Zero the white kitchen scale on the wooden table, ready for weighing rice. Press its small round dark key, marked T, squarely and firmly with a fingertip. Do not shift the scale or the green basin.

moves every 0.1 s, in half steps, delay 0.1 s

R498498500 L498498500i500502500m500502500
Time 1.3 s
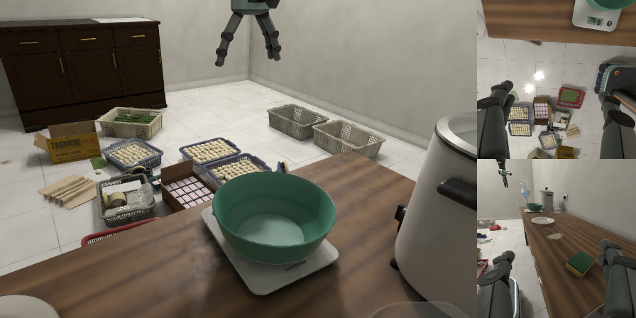C529 R281562245597519514517488402126t500425646i512574647m488574647e213506301 L506534431500600500417500444126t500575645i512426647m488426647e430453431

Li500506501m500506501
Li500521505m500521505
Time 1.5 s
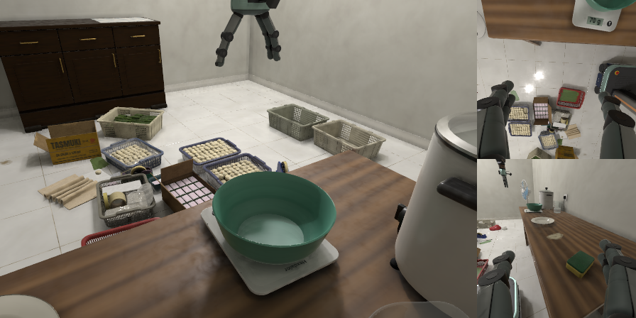C529 R282562245597520514517488402126t500425646i512574647m488574647e213506301 L506534431500600500417500444126t500575645i512427647m488427647e430453431

Li500526505m500526505
Li500526504m500526504
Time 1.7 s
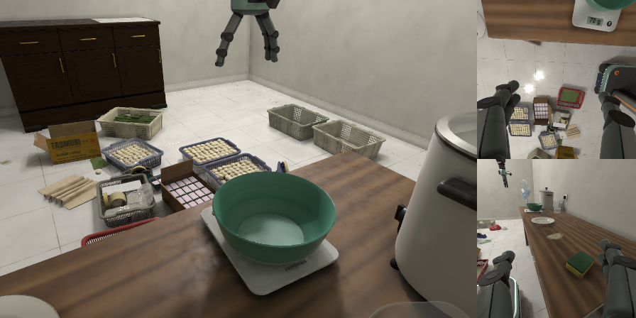C529 R282562245597520514517488402126t500425646i512574647m488574647e213506301 L506534431500600500417500444119t500575645i512439650m488439650e430453431

Li500526501m500526501
Li500526499m500526499
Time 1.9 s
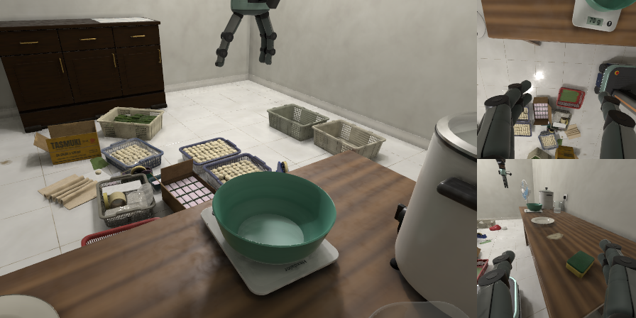C529 R282562245597520514517488402126t500425646i512574647m488574647e213506301 L506534431500600500417500444103t500575646i512455652m488455652e430453431

Li500525497m500525497
Li500525494m500525494
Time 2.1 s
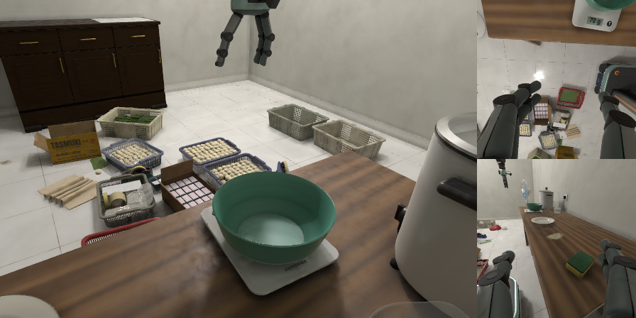C529 R281562245597520514517488402126t500425646i512574647m488574647e213506301 L506534431500600500417500444086t500575646i512472652m488472652e430453431

Li500524492m500524492
Li500523490m500523490
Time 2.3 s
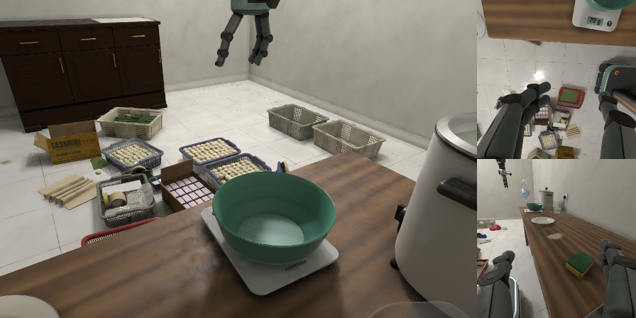C529 R281562245597520514517488402126t500425646i512574647m488574647e213506301 L506534431500600500417500444071t500575645i512487648m488487648e430453431

Li500521488m500521488
Li500519487m500519487
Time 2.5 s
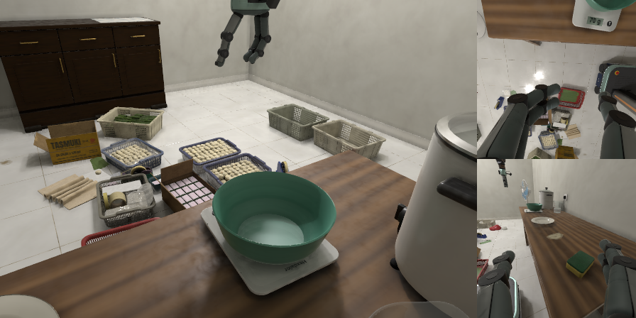C529 R281562245597520514517488402126t500425646i512574647m488574647e213506301 L506534431500600500417500444057t500575645i512501642m488501642e430453431

Li500514488m500514488
Li500509490m500509490
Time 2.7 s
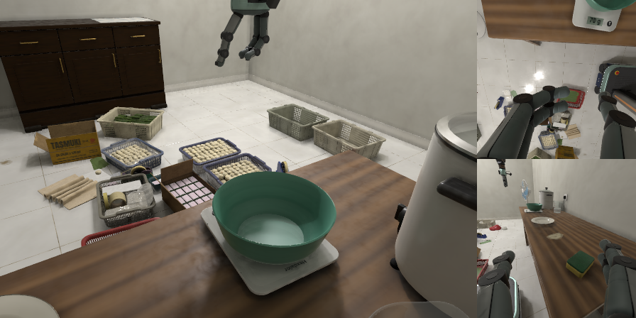C529 R281562245597520514517488402126t500425646i512574647m488574647e213506301 L506534431500600500417500444046t500575645i512513634m488513634e430453431

L498500498i500506491m500506491
L495510483502498498500i500504492m500504492
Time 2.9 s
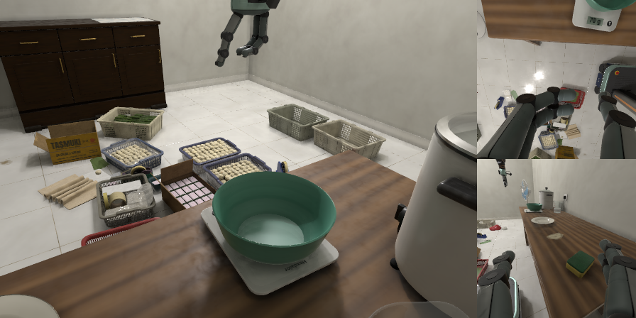C529 R281562245597520514517488402126t500425646i512574647m488574647e213506301 L506534431500600500417500444040t500575645i512518627m488518627e430453431

L491524465502496498500i500503492m500503492
L486540446503494495500i500502493m500502493
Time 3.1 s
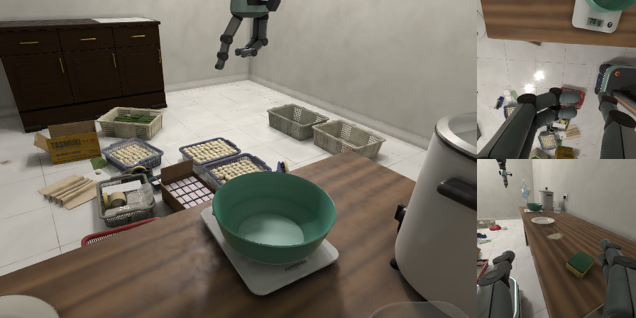C529 R281562245597520514517488402126t500425646i512574647m488574647e213506301 L506536429500600501418501443037t500575646i512521622m488521622e430453432

L483550434504492491500i500501493m500501493
L480556425506492487500i500501492m500501492
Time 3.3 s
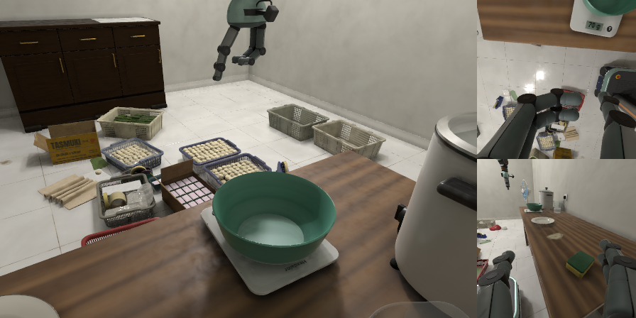C529 R281562245597520514517488402126t500425646i512574647m488574647e213506301 L505540424502600502419502442036t500575646i512522619m488522619e430453432

L475558421505490483500i500501492m500501492
L474558426502488479500i500500492m500500492
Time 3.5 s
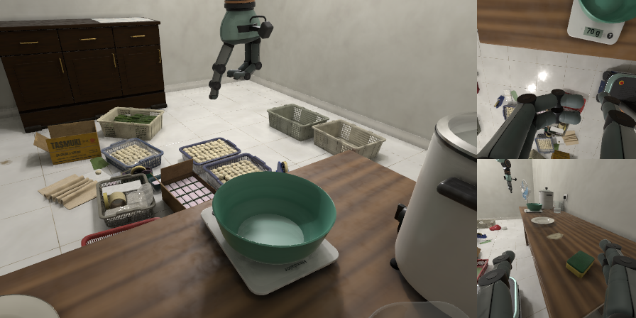C529 R282562245597520514517488402126t500425646i512574647m488574647e213506301 L502547414508600505421509439036t500575645i512522612m488522612e429455432

L472558426497486474500i500500492m500500492
L471552434494486471500i500500492m500500492
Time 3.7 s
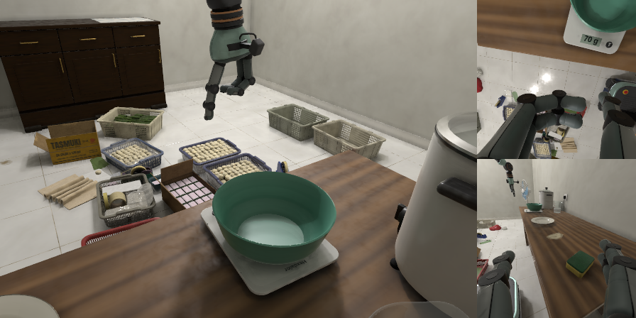C529 R282562245597520514517488402126t500425646i512574647m488574647e213506301 L500554406516599506425516435036t500575645i512523607m488523607e428459434

L470548441492486471500i500499492m500499492
L469544447488486470500i500499494m500499494
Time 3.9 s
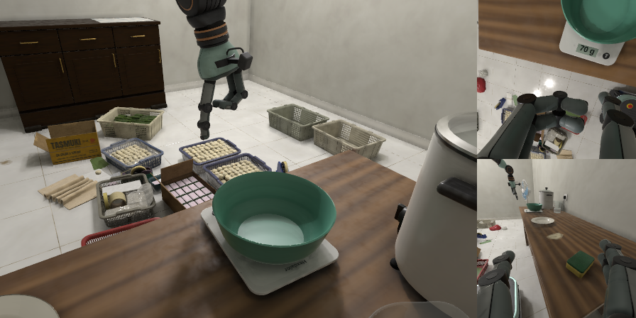C529 R281562245597520514517488402126t500425646i512574647m488574647e213506301 L497560399526596506431522432036t500575645i512523602m488523602e427461435

L473536452484488468500
L473530464482488471500
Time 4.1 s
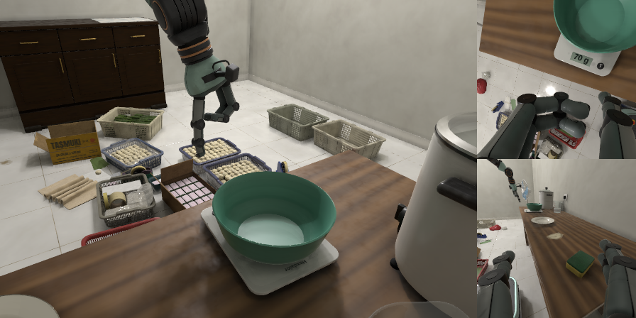C529 R281562245597520514517488402126t500425646i512574647m488574647e213506301 L494564393536593503437527427036t500575645i512522598m488522598e424467437

L474526472480488471500
L476524480480490471500
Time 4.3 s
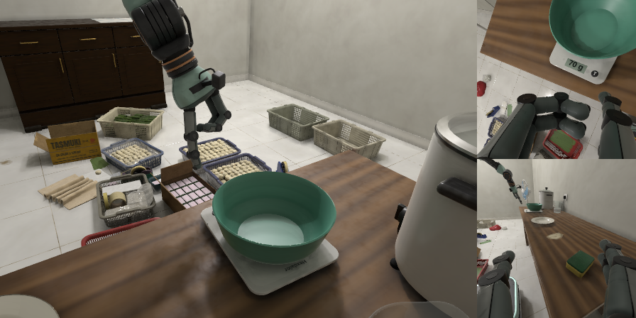C529 R281562245597520514517488402126t500425646i512574647m488574647e213506301 L492567389546589498443528423037t500575645i512522597m488522597e421470439

L479520486481492473500
L482514491483492475500
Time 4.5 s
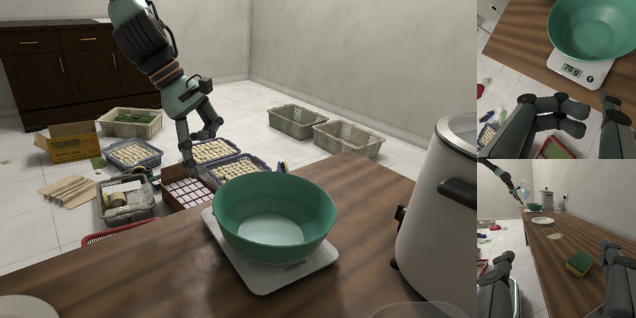C529 R281562245597520514517488402126t500425646i512574647m488574647e213506301 L489570387555583494449528419037t500575645i512522597m488522597e418474441

L485510497486494478500
L488506500489496484500
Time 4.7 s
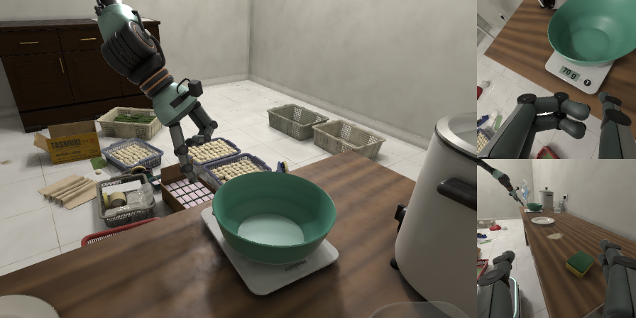C529 R281562245597520514517488402126t500425646i512574647m488574647e213506301 L488571386562578490454527416037t500575645i512522597m488522597e414478443

L493502503492498489500
L496500503
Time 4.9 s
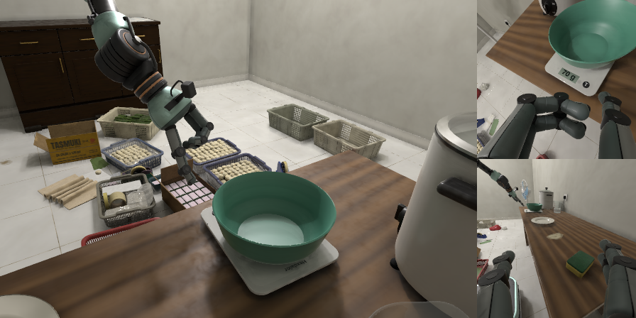C529 R281562245597519514517488402126t500425646i512574647m488574647e213506301 L487572386566574488456526414037t500575645i512522597m488522597e411480444

hold
hold
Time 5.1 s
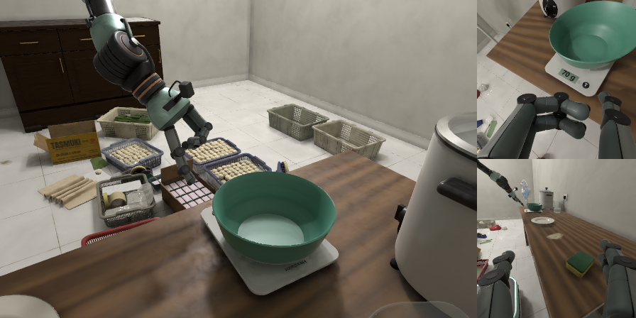C529 R281562245597519514517488402126t500425646i512574647m488574647e213506301 L487572386567573488456525414037t500575645i512522597m488522597e411481444

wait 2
L498498502
L498496502
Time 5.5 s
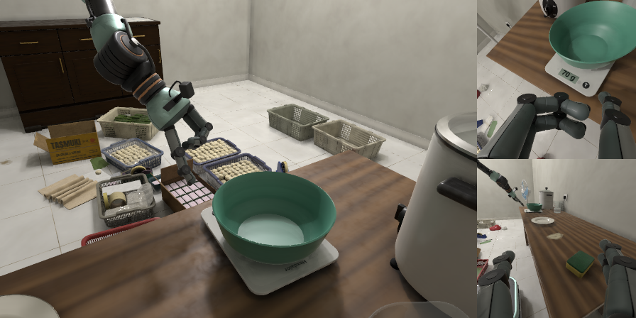C529 R281562245597519514517488402126t500425646i512574647m488574647e213506301 L487572386567573488456526414037t500575645i512522597m488522597e411481444

hold
L498498502
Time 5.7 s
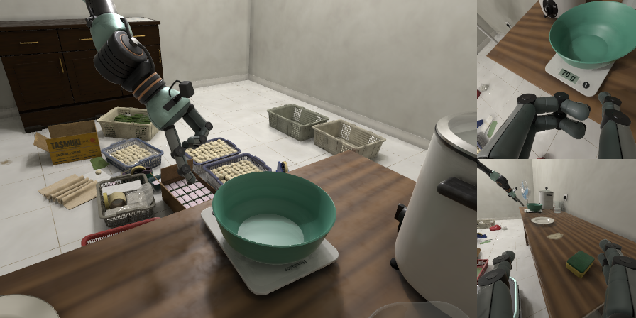C529 R281562245597519514517488402126t500425646i512574647m488574647e213506301 L487572386567573488456526414037t500575645i512522597m488522597e411480444

hold
hold
L508504500
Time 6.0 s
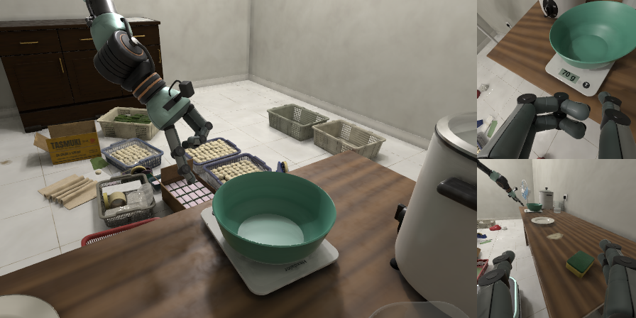C529 R281562245597519514517488402126t500425646i512574647m488574647e213506301 L487572386567573488456526414037t500575645i512522597m488522597e411480444

L524514497
L538524495
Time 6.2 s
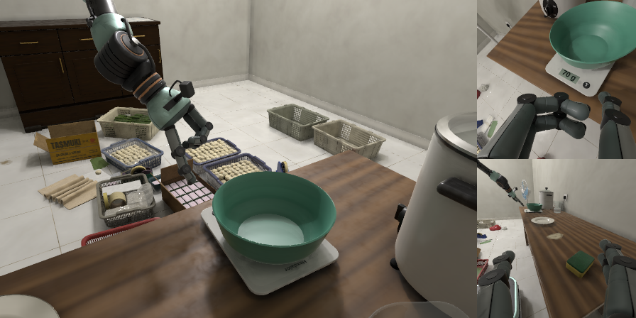C529 R281562245597519514517488402126t500425646i512574647m488574647e213506301 L487572387567573488456526414037t500575645i512522597m488522597e410481444

L544532496
L538536495
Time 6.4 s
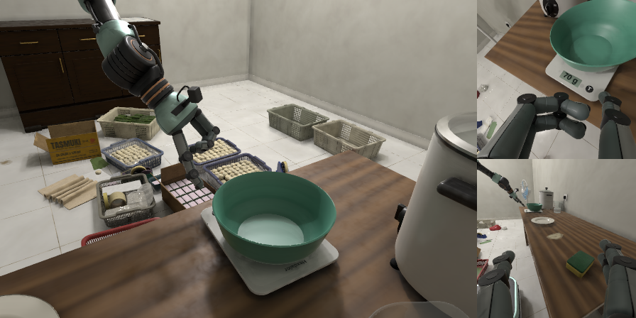C529 R281562245597519514517488402126t500425646i512574647m488574647e213506301 L490574386567573488456526414037t500575645i512522597m488522597e408487442

L528538497
L514534499
